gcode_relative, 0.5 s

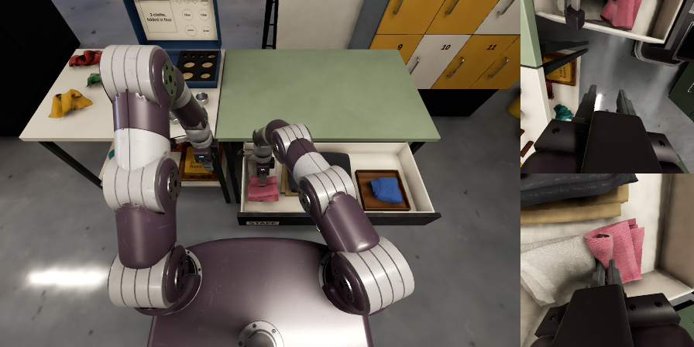R 484 -11 51, -24 -1 -97, -97 -1 24, 9. L 456 180 231, 1 0 -100, -100 -1 -1, 39. Base. Head 0 60. Camera 11 1 929, 50 0 -87, 0 -100 0

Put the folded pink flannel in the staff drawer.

T1 G91 G1 X-32.7 Y0.1 Z-16.7 A0.2 B3.0 C-0.5 S4.9
